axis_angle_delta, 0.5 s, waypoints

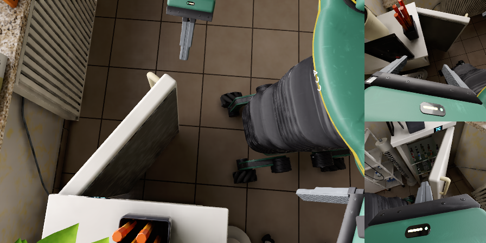R 504 -134 875, 23 72 -66, 95 -32 -2, 0. L 372 288 1068, 47 -7 -88, -59 -77 -25, 110. Base. Camera 552 189 1593, -3 -20 -98, -99 13 0

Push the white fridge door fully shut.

right position: 11.9 2.2 -1.1; rotation: -0.65 0.32 -0.70 19.3; gripper: 0.0
left position: 0.0 0.0 0.0; rotation: -0.59 -0.64 -0.49 0.1
base: 0.0 0.0 0.0
